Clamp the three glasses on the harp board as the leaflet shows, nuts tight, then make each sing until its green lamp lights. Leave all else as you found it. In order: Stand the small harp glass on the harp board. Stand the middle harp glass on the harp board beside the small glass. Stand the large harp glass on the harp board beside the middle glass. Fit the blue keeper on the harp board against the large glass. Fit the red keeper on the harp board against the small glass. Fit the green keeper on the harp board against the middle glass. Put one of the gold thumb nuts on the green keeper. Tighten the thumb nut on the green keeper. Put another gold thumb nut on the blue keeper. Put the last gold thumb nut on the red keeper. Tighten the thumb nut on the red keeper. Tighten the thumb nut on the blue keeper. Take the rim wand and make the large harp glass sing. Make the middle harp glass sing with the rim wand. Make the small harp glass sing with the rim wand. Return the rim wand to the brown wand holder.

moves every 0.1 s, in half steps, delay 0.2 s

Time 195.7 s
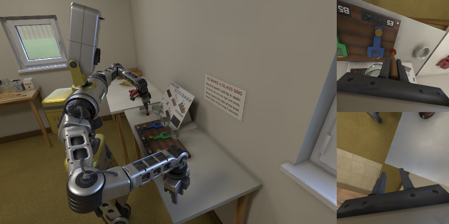C527 R501657370500600500555500584037e443590327 L452641549501593536462468587017e402577577

L463496634513500500500e400506481
L461498633513500500500e413510478
L462500631510500499500e431506478
L464504625508500499500e451502482
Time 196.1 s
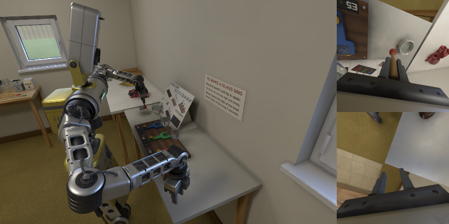C527 R501657370500600500555500584037e443590327 L444640578501590543462460584017e377578575

L471528597e473502489
L484550561
L493548528
L499532509
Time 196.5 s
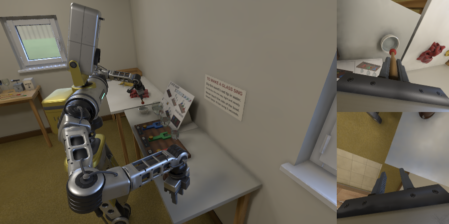C527 R501657370500600500555500584037e443591327 L437644601501588547462457582017e366579571

L502518499
L502510499
hold
hold
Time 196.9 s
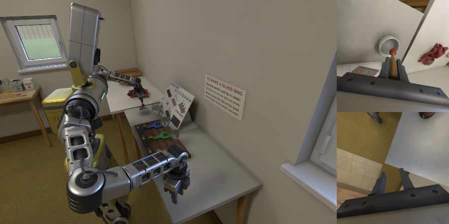C527 R501657370500600500555500584037e443590327 L436651603501588548462457582017e367578572

hold
L499512498
L499526496
L499544496
L501554497
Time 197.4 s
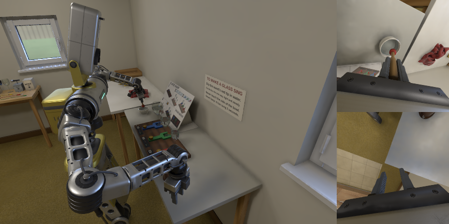C527 R501657370500600500555500584037e443590327 L436653603501588547462457582017e368578572

L502550499
L500534500
L499516498
L499506498
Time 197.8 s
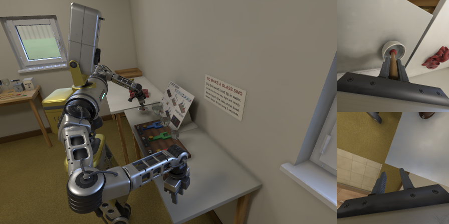C527 R501657370500600500555500584037e443590327 L436663603501588548462457582017e373578574

hold
hold
L500486500
L500468500
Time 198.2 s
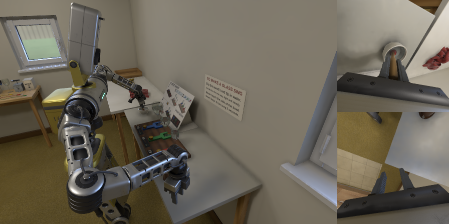C527 R501657370500600500555500584037e443590327 L436664602502588547462457582017e374578574

L502442499e468508488
L504422494498500501500
L524414466490500501500
L545414435482500502500
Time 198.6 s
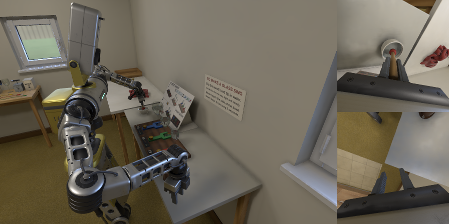C527 R501657370500600500555500584037e443590327 L436655602502588547462457582017e370578573

L561418414477500502500
L566420406473500501500
L566418406471500502500
L565416409471500502500
